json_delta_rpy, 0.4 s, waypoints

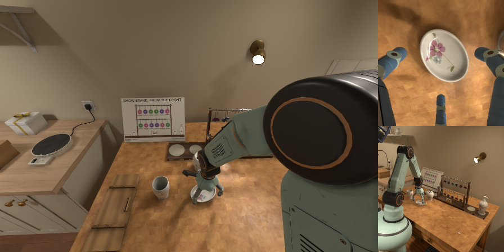R 375 125 62, 7 1 -100, 71 -71 4, 118, tips 0 -67 147, 58 33 147, -58 33 147. Base. Camera 56 207 683, 79 -3 -61, -4 -100 0

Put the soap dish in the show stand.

{"arm": {"position": {"x": 6.5, "y": -2.1, "z": -27.3}, "rotation": {"roll": 0.6, "pitch": 0.2, "yaw": 1.5}, "thumb": {"thumb_x": 0.0, "thumb_y": -0.2, "thumb_z": 0.0}, "index": {"index_x": 0.2, "index_y": 0.2, "index_z": 0.0}, "middle": {"middle_x": -0.1, "middle_y": 0.1, "middle_z": -0.1}}, "base": {"forward": 0.0, "left": 0.1, "turn_left": 0.0}}
